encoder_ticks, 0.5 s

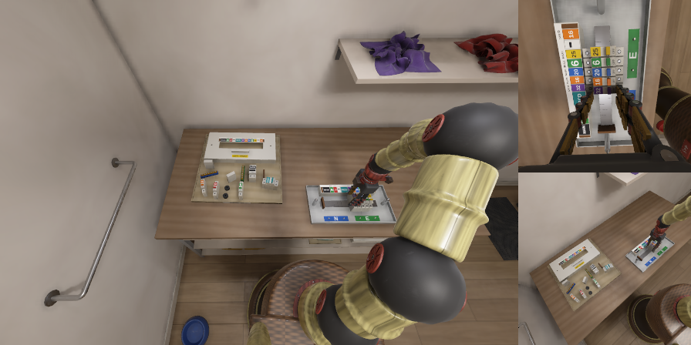R joints 24 18 35 99 -1 28 -118, 494 -210 905, -1 -1 -100, -100 -9 1, 47. Torso joints 281. Base. Camera 49 193 1759, 54 4 -84, 8 -100 0
2323,2248,2444,3176,2035,2369,704,47,281,0,0,2048

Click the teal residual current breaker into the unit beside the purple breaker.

2325,2248,2443,3175,2046,2374,691,56,281,0,0,2048
